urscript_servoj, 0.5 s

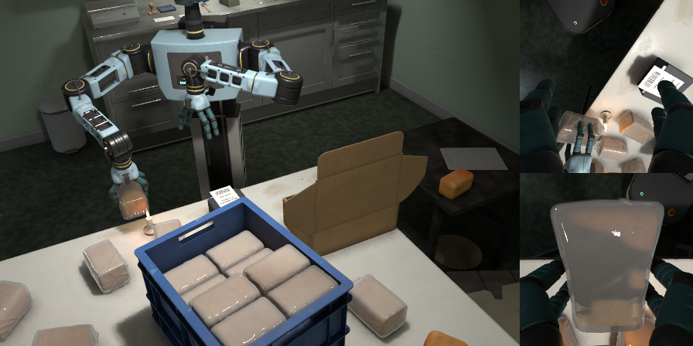R joints 83 34 -95 81 88 -90 -72, 502 -187 109, -16 -9 -98, -48 88 0, 74, tips 18 -43 131, 19 47 131, -19 47 131, -19 -46 131. L joints 87 28 -75 128 90 -101 -22, 323 31 253, 9 -5 -99, 51 86 0, 112, tips 18 66 131, 19 -66 131, -19 -66 131, -19 66 131. Torso joints 723. Base. Camera 1752 414 1064, -82 -10 -57, -9 99 -6
servoj([1.4464, 0.6021, -1.6497, 1.4182, 1.5443, -1.5794, -1.2487]) # right
rq_move(87) # right
set_thumb([0.018, -0.043, 0.131]) # right
set_index([0.019, 0.047, 0.131]) # right
set_middle([-0.019, 0.047, 0.131]) # right
set_ring([-0.019, -0.046, 0.131]) # right
servoj([1.5157, 0.4820, -1.3086, 2.2287, 1.5781, -1.7550, -0.3787]) # left
rq_move(0) # left
set_thumb([0.018, 0.066, 0.131]) # left
set_index([0.019, -0.066, 0.131]) # left
set_middle([-0.019, -0.066, 0.131]) # left
set_ring([-0.019, 0.066, 0.131]) # left
set_torso([0.723])
set_base([0.000, 0.000, 0.0000])

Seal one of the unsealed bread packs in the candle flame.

servoj([1.4429, 0.5860, -1.6450, 1.4501, 1.5439, -1.5829, -1.2018]) # right
rq_move(121) # right
set_thumb([0.019, -0.039, 0.131]) # right
set_index([0.019, 0.042, 0.131]) # right
set_middle([-0.019, 0.041, 0.132]) # right
set_ring([-0.019, -0.041, 0.131]) # right
set_middle([-0.019, -0.066, 0.132]) # left
set_base([0.000, 0.000, 0.0001])
